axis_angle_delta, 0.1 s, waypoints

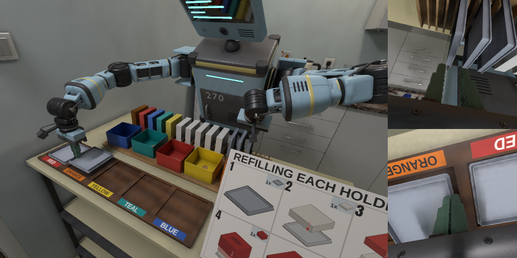R 618 -439 849, 0 1 -100, 0 -100 -1, 1. L 254 181 983, -64 -1 -77, 1 -100 1, 22. Base. Camera 948 252 1339, -78 -38 -49, -47 88 5

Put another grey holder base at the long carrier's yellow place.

right rotation: 0.95 -0.23 0.22 0.8; gripper: 0.0
left position: 0.0 0.0 -1.5; rotation: 0.60 -0.78 -0.14 0.2
base: 0.0 0.0 0.0
